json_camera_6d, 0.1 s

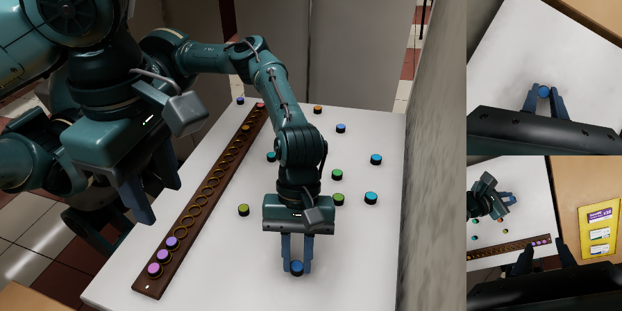R -85 45 361, 12 76 63, -40 62 -67, 44. L 109 186 551, 5 95 30, -98 -1 19, 22. Base. Camera 532, -12 -76 -63
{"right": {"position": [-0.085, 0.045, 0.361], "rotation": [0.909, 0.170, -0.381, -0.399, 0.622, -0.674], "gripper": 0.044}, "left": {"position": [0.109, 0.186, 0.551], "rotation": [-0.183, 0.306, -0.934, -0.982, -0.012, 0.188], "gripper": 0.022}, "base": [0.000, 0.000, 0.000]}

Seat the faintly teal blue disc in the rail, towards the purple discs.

{"right": {"position": [-0.085, 0.045, 0.361], "rotation": [0.909, 0.169, -0.381, -0.399, 0.622, -0.674], "gripper": 0.044}, "left": {"position": [0.100, 0.168, 0.541], "rotation": [-0.199, 0.306, -0.931, -0.979, -0.024, 0.201], "gripper": 0.015}, "base": [0.000, 0.000, 0.000]}
